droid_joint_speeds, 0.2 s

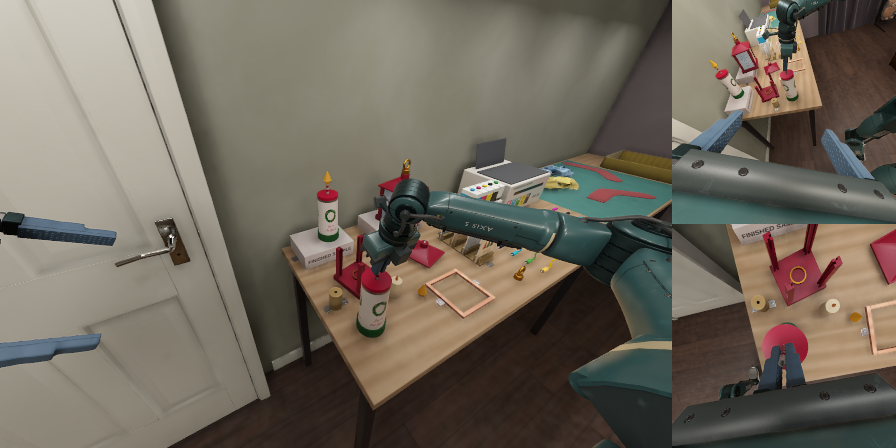R joints 74 61 -75 111 -107 82 40, 483 -273 217, 27 3 -96, 15 -99 1, 7. L joints 42 52 -9 127 -76 81 -44, 384 150 413, 24 -81 -54, -91 1 -42, 110. Torso joints 465. Base. Camera 113 -31 614, 79 -29 -54, -35 -94 0

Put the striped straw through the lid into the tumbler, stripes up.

[-0.10, -0.02, -0.04, -0.02, -0.09, -0.10, 0.02, 0.94, 0.01, 0.00, -0.01, 0.00, 0.00, 0.00, 0.00, 0.00, 0.000, 0.000, 0.000, 0.00]
